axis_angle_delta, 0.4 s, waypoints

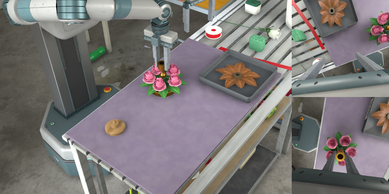R 539 94 136, 0 0 -100, 98 20 0, 35. L 486 379 180, -1 0 -100, -14 -99 0, 128. Base. Camera 1451 -761 1086, -58 47 -67, 68 73 -7

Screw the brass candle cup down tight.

right position: 0.1 0.0 0.0; rotation: -0.24 -0.21 0.95 0.9; gripper: 5.0
left position: 0.0 0.0 0.0
base: 0.0 0.0 0.0
